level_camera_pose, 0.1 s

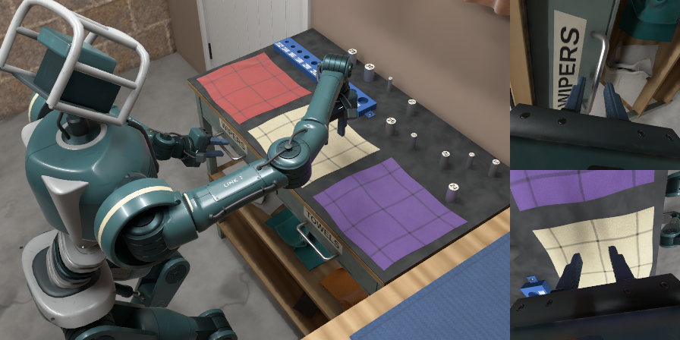R 141 998 1110, 0 100 0, -84 0 -55, 44. L -172 1187 1286, 72 50 47, -43 87 -26, 31. Base. Camera 1884, -4 71 71, 100 6 0
R535749528500600500416500445044 L457797572572550547457587474031 B500500500

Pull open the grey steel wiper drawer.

L459798573573550547458587473031
